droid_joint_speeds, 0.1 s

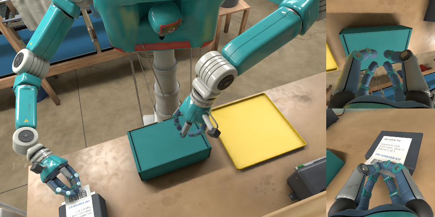R joints 38 46 -37 66 -62 36 -100, 634 -277 87, 60 69 -41, 15 -60 -78, 0, tips 0 -5 123, 7 0 123, 0 6 123, -7 0 123. L joints 99 41 -95 89 -71 56 34, 509 61 200, 10 -30 -95, 88 -42 22, 21, tips 0 17 123, 17 0 123, 0 -17 123, -17 0 123. Torso joints 545. Base. Camera 838 28 753, -59 -4 -80, 2 100 -7

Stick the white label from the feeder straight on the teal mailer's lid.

[0.00, 0.00, 0.00, 0.00, 0.00, 0.00, 0.00, 1.00, 0.000, 0.000, 0.000, 0.000, 0.000, 0.000, 0.000, 0.000, 0.000, 0.000, 0.000, 0.000, 0.00, 0.00, 0.00, 0.00, 0.00, 0.00, 0.00, 0.83, 0.000, 0.000, 0.000, 0.000, 0.000, 0.000, 0.000, 0.000, 0.000, 0.000, 0.000, 0.000, 0.000, 0.000, 0.000, 0.00]
